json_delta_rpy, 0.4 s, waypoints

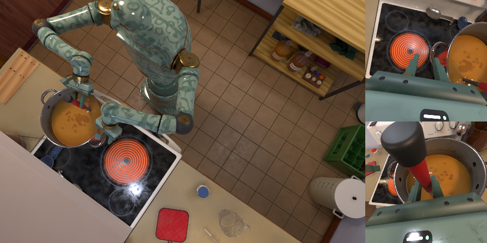R 509 -67 311, 78 20 -60, 25 -97 0, 25. L 560 141 300, 57 -3 -82, -4 -100 1, 36. Base. Camera 422 476 1338, -13 -9 -99, -59 81 1

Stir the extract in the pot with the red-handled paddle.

{"right": {"position": {"x": 73.6, "y": 55.3, "z": 0.5}, "rotation": {"roll": 0.2, "pitch": -0.2, "yaw": 0.1}, "grip": 0.00}, "left": {"position": {"x": 0.2, "y": 0.3, "z": 0.0}, "rotation": {"roll": -0.1, "pitch": 0.0, "yaw": -0.1}}, "base": {"forward": 0.0, "left": 0.1, "turn_left": 0.0}}
